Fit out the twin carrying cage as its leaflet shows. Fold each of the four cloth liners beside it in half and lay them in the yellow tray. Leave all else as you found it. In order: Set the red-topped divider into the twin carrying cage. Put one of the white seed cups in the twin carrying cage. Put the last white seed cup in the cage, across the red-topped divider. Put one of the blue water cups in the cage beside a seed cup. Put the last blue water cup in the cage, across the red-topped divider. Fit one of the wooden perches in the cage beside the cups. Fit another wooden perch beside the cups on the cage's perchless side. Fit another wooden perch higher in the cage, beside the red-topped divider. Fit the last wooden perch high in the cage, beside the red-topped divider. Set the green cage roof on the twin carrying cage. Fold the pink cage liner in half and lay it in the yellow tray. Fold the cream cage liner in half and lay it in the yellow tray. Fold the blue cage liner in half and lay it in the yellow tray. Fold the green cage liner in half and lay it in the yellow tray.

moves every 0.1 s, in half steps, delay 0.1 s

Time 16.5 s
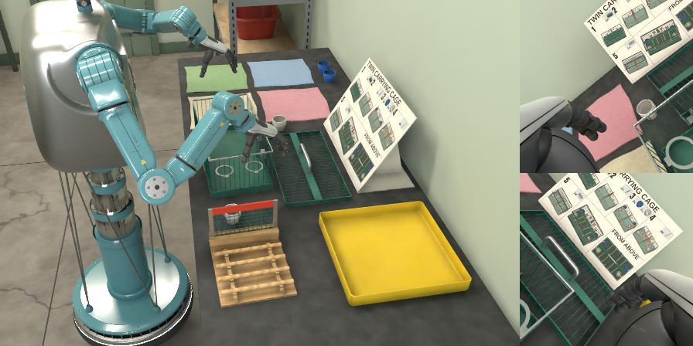C538 R503721558500600500594500533096t515488623i521606624m504606625e434709507 L464707666500600500406500467096t515512623i521394624m504394625e396681713

hold
R500494500 L500494500
R500482500e502480496 L500482500e496502487
R500464500e499460493 L500464500e493498479
R499450499e500448494 L499450499e494486476
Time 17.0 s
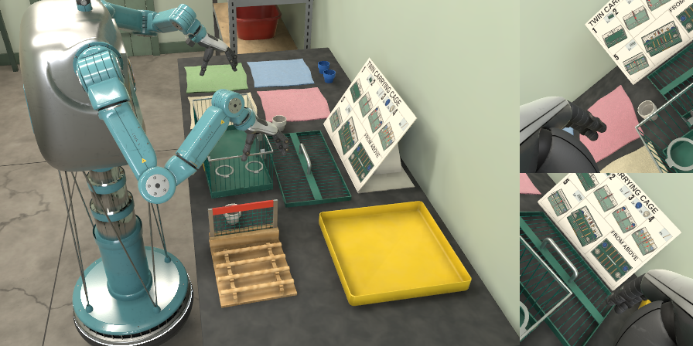C538 R503719558500600500595500533096t515488623i521606624m504606625e434707507 L465705666500600500405500467096t515512623i521394624m504394625e396681712

R499446499e503448494 L499448499e496480479
R500450500e502450496 L500452500e496476482
R501456501e500452497 L501456501e495474483
R500458500e497454497 L500458500e493474484
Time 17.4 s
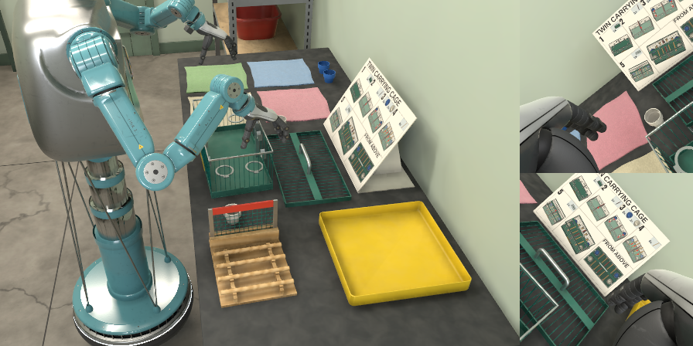C538 R503708558500600500594500533096t515488623i521606624m504606625e435696506 L464694666500600500405500467096t515512623i521394624m504394625e395677707

R500458500e499454496 L500458500e495474483
R500464500e496454496 L500462500e493478481
R500474500e493458496 L500474500e489484480
R500490500e493476496 Le491498481
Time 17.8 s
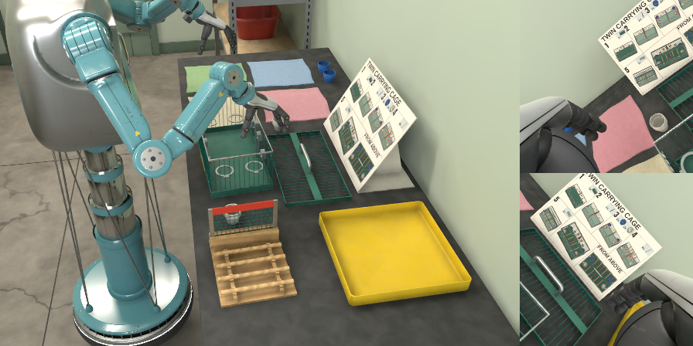C538 R503700558500600500594500533096t515488623i521606624m504606625e434686505 L464685666500600500405500467096t515512623i521394624m504394625e394671704

L500500500
hold
hold
hold
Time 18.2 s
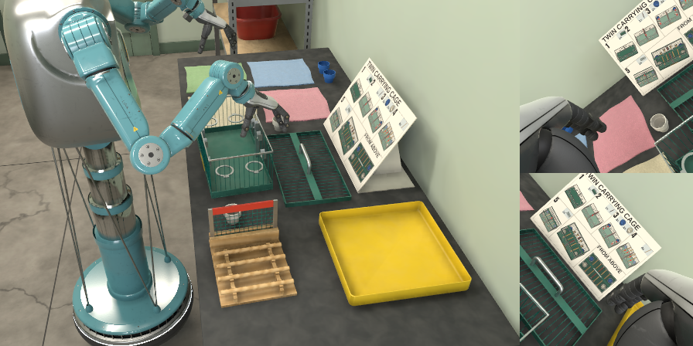C538 R503699558500600500594500533096t515488623i521606624m504606625e433683505 L465685666500600500406500467096t515512623i521394624m504394625e393671701

hold
R499500496500496500500t500506501i500494501m500494500
R497502491500492500500t500511501i500489501m500488500
R495506483500484500500t500511501i500488501m500488500
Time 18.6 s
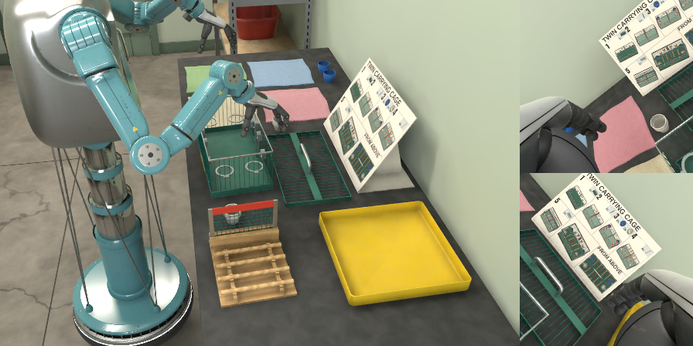C538 R502699557500600500594500535091t515494624i521599626m504600625e433683503 L464685666500600500405500467096t515512623i521394624m504394625e393671701

R491510476500478500500t500512500i500488500m500488500
R489512469500470500500t500512500i500489500m500488500
R488514464500466500500t500512500i500489500m500488500
R487514460500464500500t500504500i500499500m500499500
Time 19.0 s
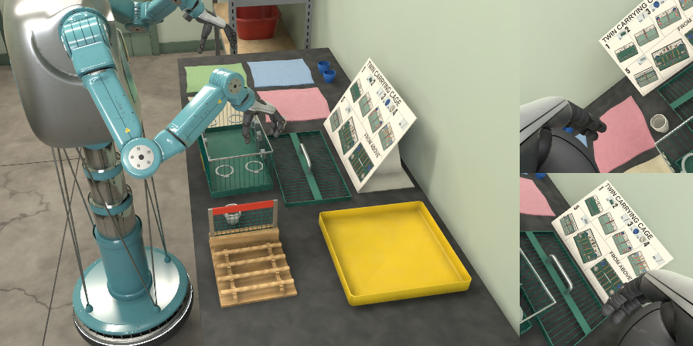C538 R501701552500600500586500551064t515507624i521586626m504587625e430681498 L464685666500600500405500467096t515512623i521394624m504394625e393671701

R487514460500464500500t501515499i500492499m500496499
R487514460500464500500t500503500i500496500m500496500
R488514461500464500500t500502500
R488514461500464500500t500507499i500494500m500497500
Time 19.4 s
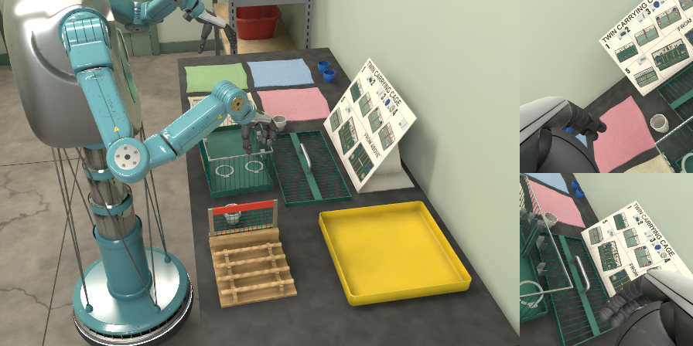C538 R498704544500600500570500571049t516516624i521579625m504581625e425676488 L464685666500600500405500467096t515512623i521394624m504394625e393671701

R487514460500464500500t500499500i500501500m500499500
R487514460499464501500i500501500
R485516461499464501500i500503500
R487516463500462500500
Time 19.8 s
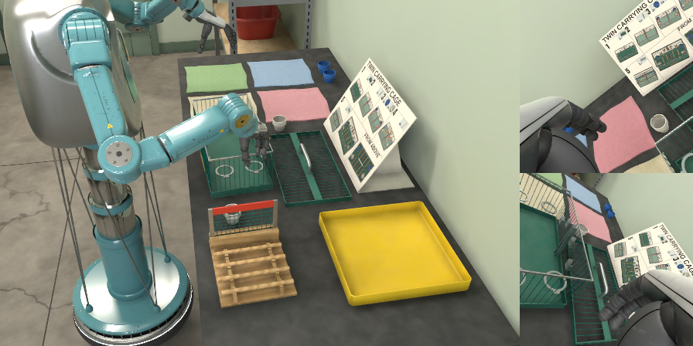C538 R495708535500600500546500589049t515515624i521579626m504579625e423670482 L464685666500600500405500467096t515512623i521394624m504394625e393671701

R487514460500462500500
R487512460500464500500
R487514460500464500500
R488516461500464500500
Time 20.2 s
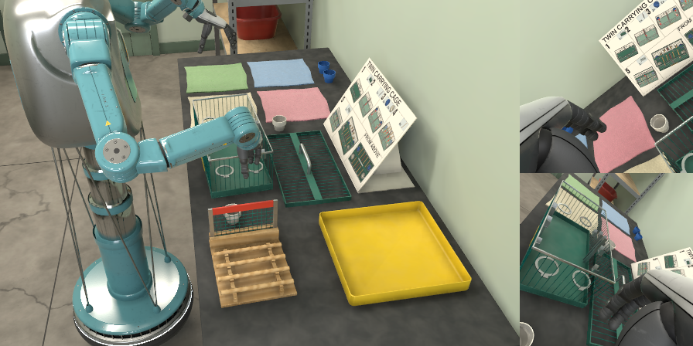C538 R492711526500600500521500598049t515515624i521579625m504579625e423667480 L464685666500600500405500467096t515512623i521394624m504394625e393671701

R488514461500462500500
R487514463499462501500
R487514463499464501500
R490512466500470500500
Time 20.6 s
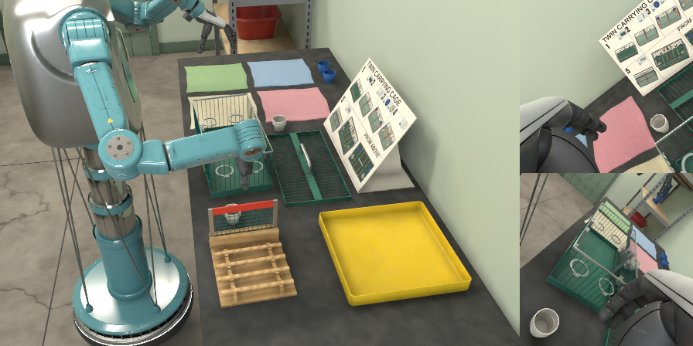C538 R490714518500600500494500600049t515515624i521579625m504579625e426665480 L464685666500600500405500467096t515512623i521394624m504394625e393671701

R491510470500474500500
R492508480497480500500
R495506489497488500500
hold
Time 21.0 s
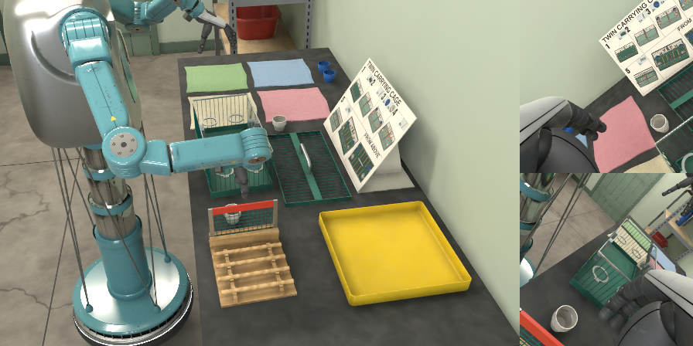C538 R488715514500600500480500598049t515515624i521579625m504579625e428664480 L464685666500600500405500467096t515512623i521394624m504394625e393671701

R500500497500498500500
hold
hold
hold
R500508500t500505500i500495500m500495500
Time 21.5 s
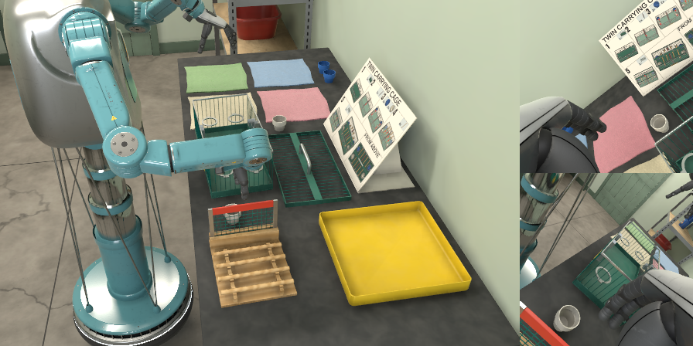C538 R488715513500600500479500598049t515515624i521579625m504579625e428664480 L464685666500600500405500467096t515512623i521394624m504394625e393671701

R501518501
R501536501500502500500t500505500i500495500m500495500
R501550501t500504500i500496500m500496500
R500558503t500507499i500495499
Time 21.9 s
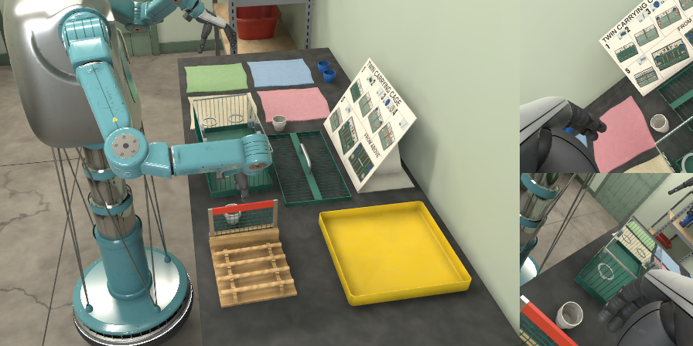C538 R488722514500600500480500598038t516520624i521573625m504573625e428666482 L464685666500600500405500467096t515512623i521394624m504394625e393671701

R500556503500502500500t500501500i500498500
R501542501t500505499i500496499m500498499
R501526501t501514497i500490498m500495499
Rt500499500i500501500m500500501
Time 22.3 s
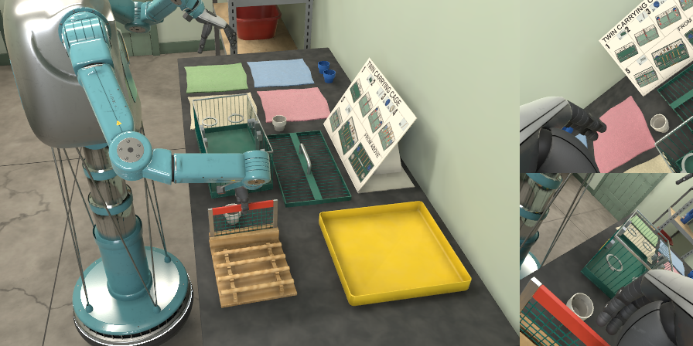C538 R488731514500600500480500598026t516527623i521567624m504570624e429670485 L464685666500600500405500467096t515512623i521394624m504394625e393671701

R500504500m500501501
hold
hold
hold
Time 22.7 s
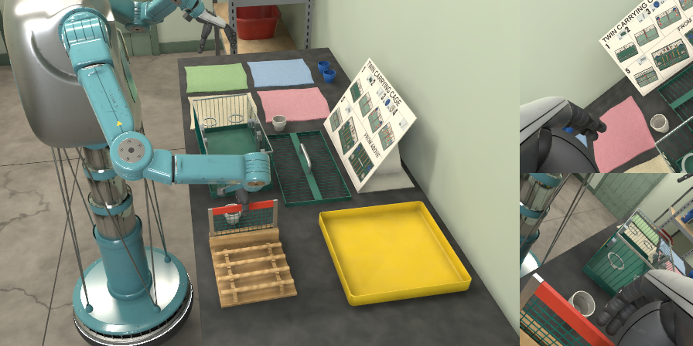C538 R488732514500600500480500598033t515523624i521571625m504571625e429670485 L464685666500600500405500467096t515512623i521394624m504394625e393671701

Rt500505501i500496501m500495500
Rt500504501
Rt500505500i500495500m500495500
Rt500506500i500493500m500494500
Ri500493500m500495500
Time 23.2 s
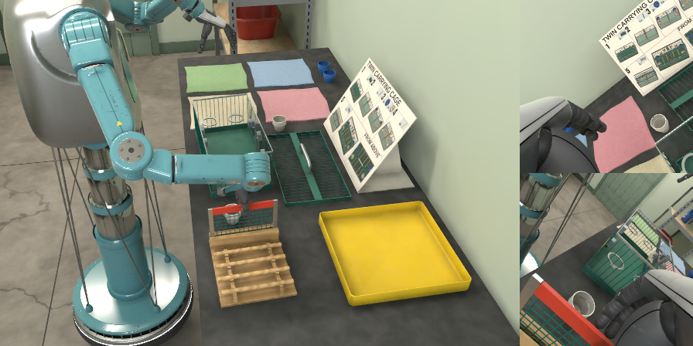C538 R488732514500600500480500598022t516528625i521565626m504565626e429670485 L464685666500600500405500467096t515512623i521394624m504394625e393671701

Rt500505500i500494500m500494500
Rt500505500i500493500m500494500
Rt499505500i500493500m500494500
Rt499505500i500493500m500494500
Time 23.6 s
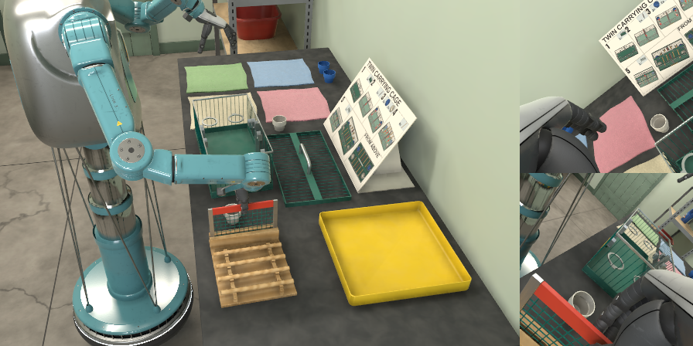C538 R488732514500600500480500598008t515534625i521557626m504557626e429670485 L464685666500600500405500467096t515512623i521394624m504394625e393671701

Rt500505499i500493499m500494499
Rt500506499m500495499
Rt501508498i500494498m500498499
Rt502521492i499486494m500495497
Rt504532484i498479489m501491494
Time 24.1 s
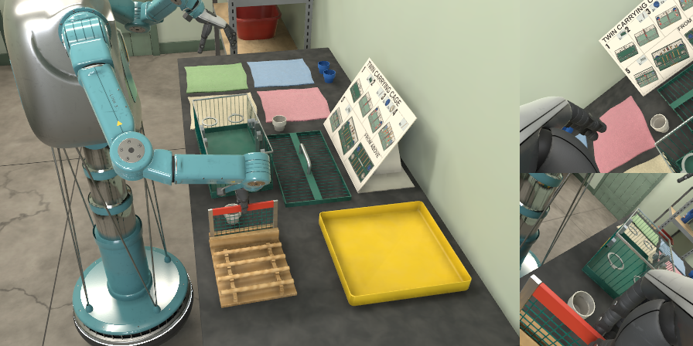C538 R488732514500600500480500598000t515537625i522552626m504553625e429670485 L464685666500600500405500467096t515512623i521394624m504394625e393671701

Rt504534482i497477488m501489494
Rt504534483i496476488
hold
Rm500488494
hold
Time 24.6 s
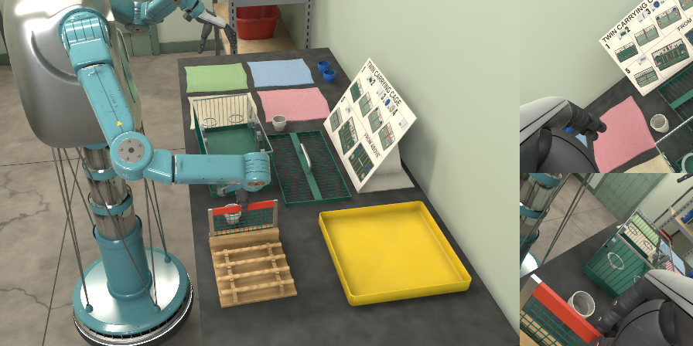C538 R488732514500600500481500598000t515539624i522552626m505553625e429670485 L464685666500600500405500467096t515512623i521394624m504394625e393671701

hold
R500490500
R500478500
R500462500
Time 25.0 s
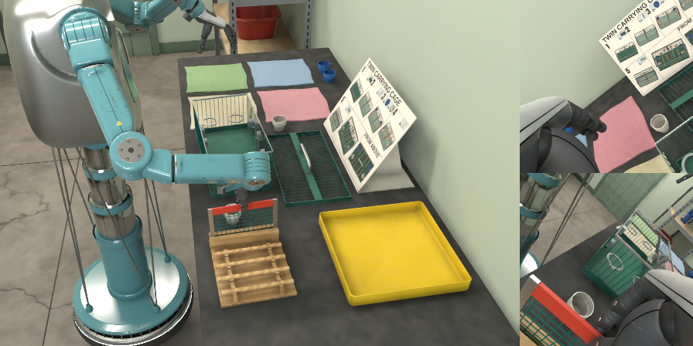C538 R488730514500600500481500598000t516539624i522552626m507553625e428669484 L464685666500600500405500467096t515512623i521394624m504394625e393671701

R499452499
R500440500
R501430501
R500418503
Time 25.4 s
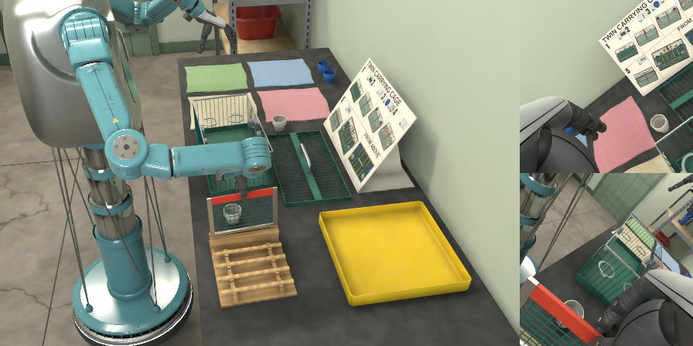C538 R489718514500600500481500598000t515539624i522551626m507553625e428665481 L464685666500600500405500467096t515512623i521394624m504394625e393671701

R498410507
R498406513t505533483
R498408521
R498420541
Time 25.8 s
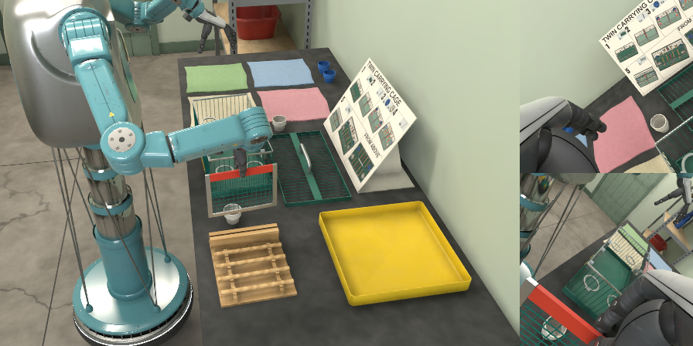C538 R488701516500600500481500598000t515539624i522551626m507553625e428660478 L464685666500600500405500467096t515512623i521394624m504394625e393671701

R494436564
R491460580
R491480592
R489494596501498501500t506534482
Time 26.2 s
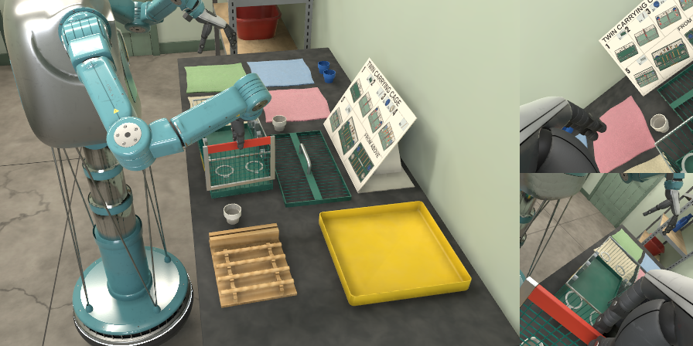C538 R487689530500600499480501598000t515539624i522551626m507553625e432657478 L464685666500600500405500467096t515512623i521394624m504394625e393671701

R489498596
R489500596
R490500597
R489500599
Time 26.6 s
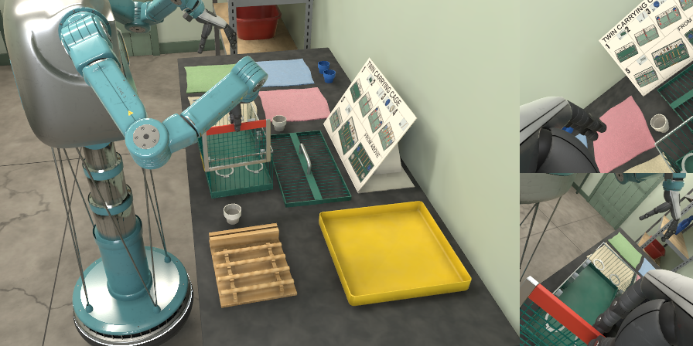C538 R484689553500600499479500598000t516539624i522552626m507553625e441664488 L464685666500600500405500467096t515512623i521394624m504394625e393671701

R489500596
R489500596501498499500
R489500596
R489500596
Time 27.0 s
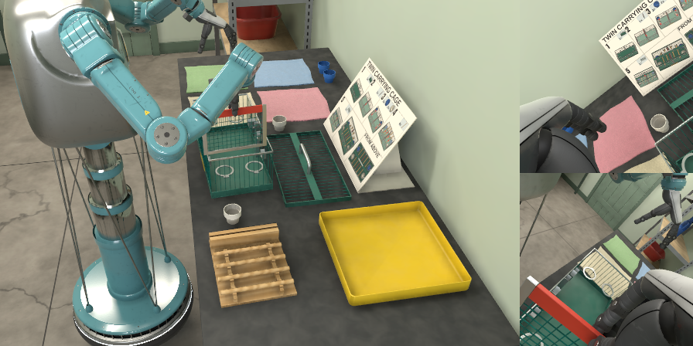C538 R482689573500600500479500598000t516539624i522552626m507553625e448669501 L464685666500600500405500467096t515512623i521394624m504394625e393671701

R489498596
R489498596
R488500597
R489502596500498500500e520514583
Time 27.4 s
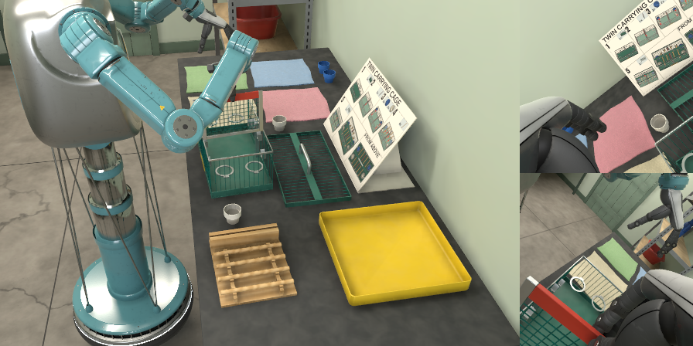C538 R479689591500600500479500598000t516539624i522552626m507553625e453671513 L464685666500600500406500467096t515512623i521394624m504394625e393671701

R489502596t507533483m498487493
R488510586
R488516572
R490518548m500488494
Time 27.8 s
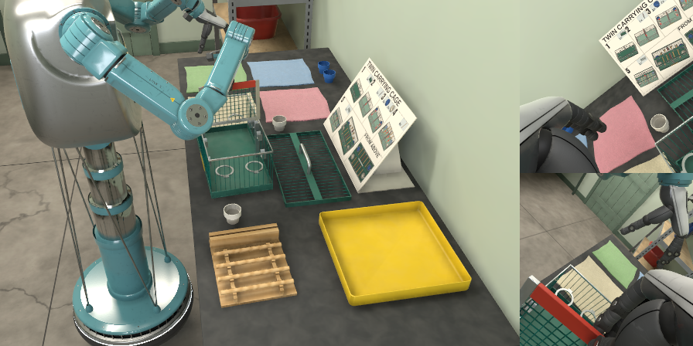C538 R477691610499600499478501597000t516539624i522552626m504553625e457673529 L465685666500600500406500467096t515512623i521394624m504394625e393671701

R494512528
R497508511
hold
R500500500
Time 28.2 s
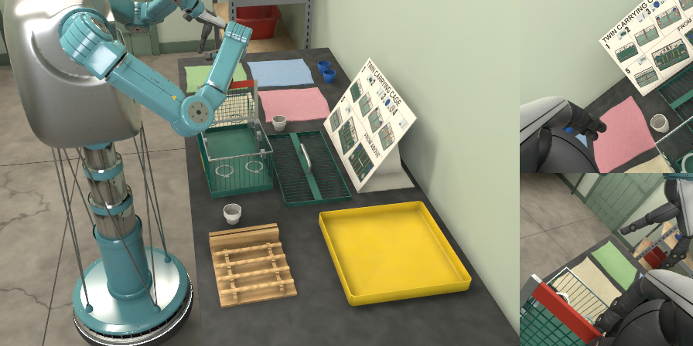C538 R476693615500600500478500597000t516539624i522552626m504553625e457674535 L464685666500600500405500467096t515512623i521394624m504394625e393671701

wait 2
R500502500503500500500
R500506500506500500500
R500508500507500502500
R500510500510500502500
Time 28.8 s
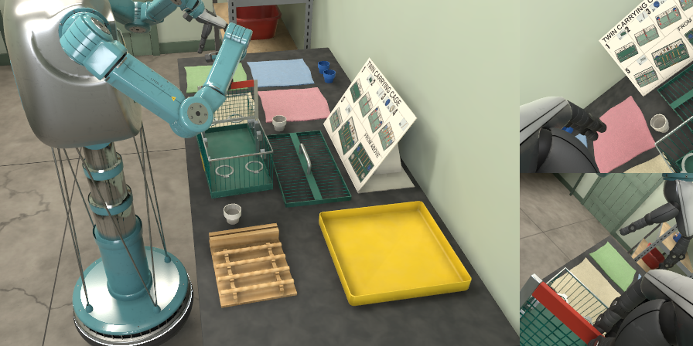C538 R476694615500600502478498597000t516539624i522552626m504553625e455675534 L464685666500600500405500467096t515512623i521394624m504394625e393671701

R499510501
R497508500506500500500
hold
hold
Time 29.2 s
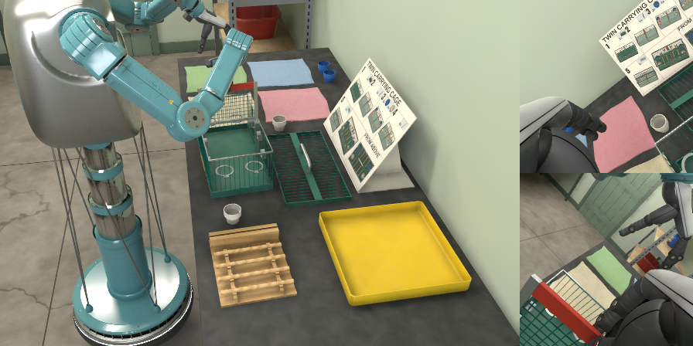C538 R475696616499600507478493597000t516539624i522552626m504553625e454677532 L464685666500600500405500467096t515512623i521394624m504394625e393671701

hold
R501508501
R500514500
R500520500
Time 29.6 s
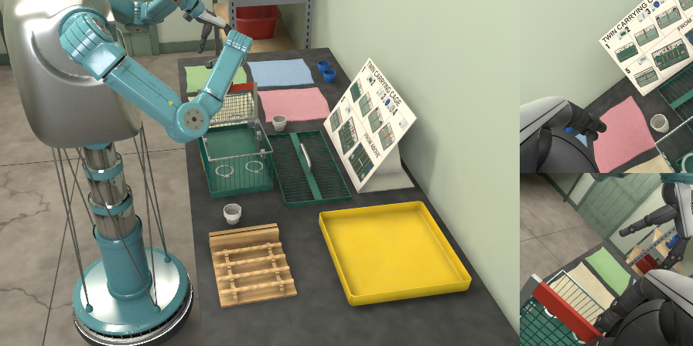C538 R475697616499600507478493597000t516539624i522552626m504553625e453678532 L464685666500600500405500467096t515512623i521394624m504394625e393671701

R500522500
R500524500
R500524500
R500522500
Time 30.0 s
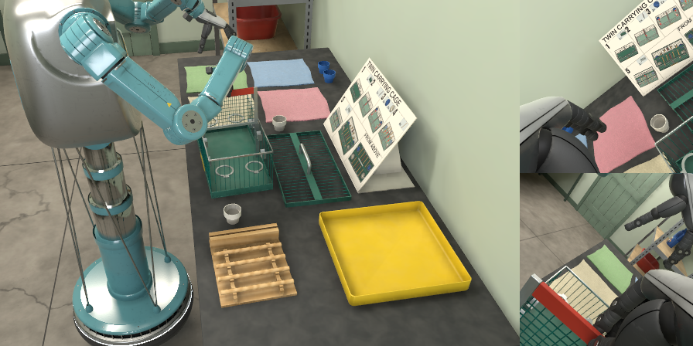C538 R475701616499600507478493597000t516539624i522552626m504553625e452679531 L464685666500600500405500467096t515512623i521394624m504394625e393671701

R500518500
R500510500
hold
hold
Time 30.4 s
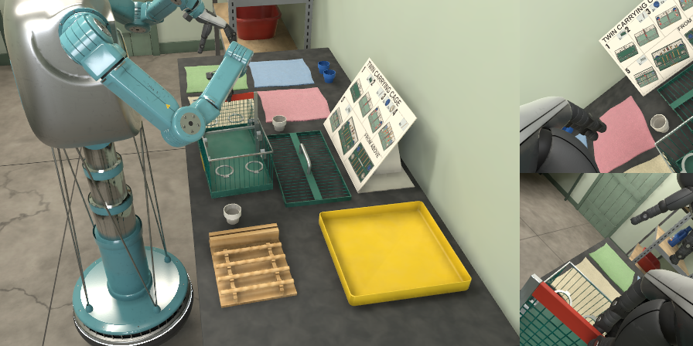C538 R475704616499600507478493597000t516539624i522552626m504553625e451680531 L464685666500600500405500467096t515512623i521394624m504394625e393671701

R500508500t505533483i497476487
R499520499
R499536499
R500548500
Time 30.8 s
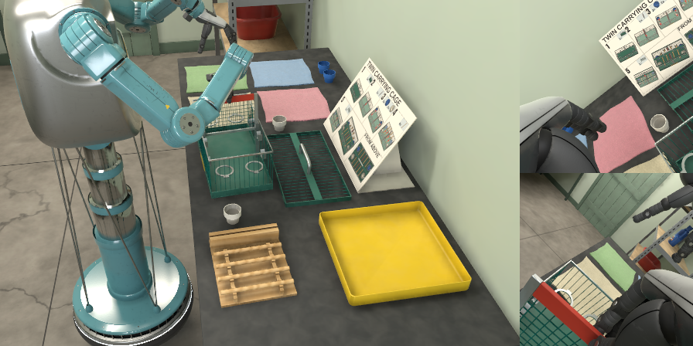C538 R475707616499600507478492597000t515539624i521552626m504553625e450681531 L464685666500600500405500467096t515512623i521394624m504394625e393671701

R499556501
R499558501
R500560500
R500558500
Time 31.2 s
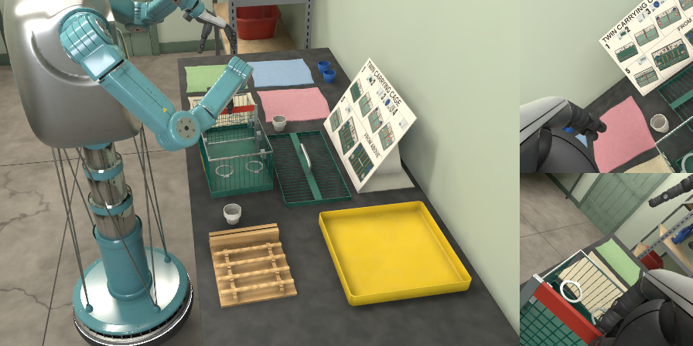C538 R475719616499600507478493597000t515539624i521552626m504553625e446684531 L464685666500600500405500467096t515512623i521394624m504394625e393671701

R499552499
R499546499
R500532500
R500520500
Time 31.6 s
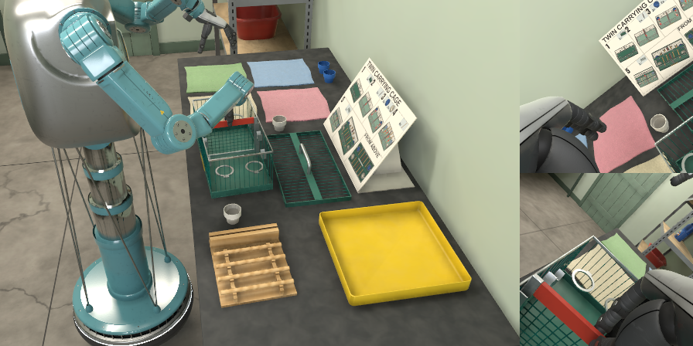C538 R475730616499600507478493597000t515539624i521552626m504553626e444686531 L464685666500600500405500467096t515512623i521394624m504394625e393671701

R500514500
R500512500
hold
R500502500
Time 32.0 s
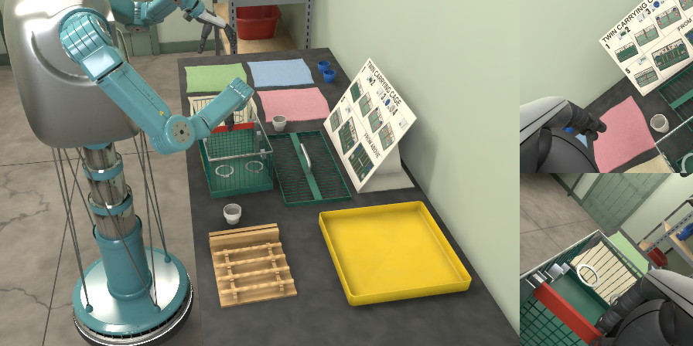C538 R475733616499600507478493597000t515539624i521552626m504553626e443686532 L464685666500600500405500467096t515512623i521394624m504394625e393671701

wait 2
R500500500
R500502500
R500504500
hold
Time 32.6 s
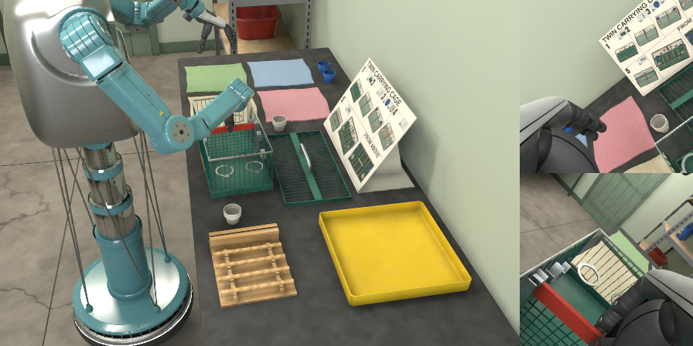C538 R475733616499600508478492597000t515539624i521552626m504553625e443686532 L464685666500600500405500467096t515512623i521394624m504394625e393671701

hold
R500504500t503517494i499487495m501494497
Rt501500500i500499500m500499500
Rt500499500i500501500m500501500
Rt500499500i500501500m500502500
Rt500499500i500503500m500502500
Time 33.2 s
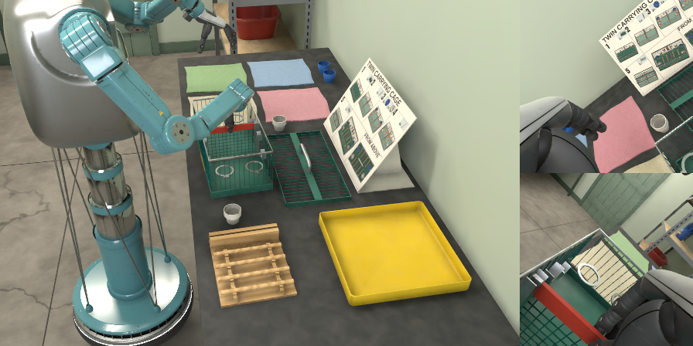C538 R475733616499600508478492597002t515536625i521553626m504554626e443686532 L464685666500600500405500467096t515512623i521394624m504394625e393671701

Rt500498500m500503500
Rt500492499i500511499m500509499
Rt500490499i500512499m500511499
Rt501493500i500509499
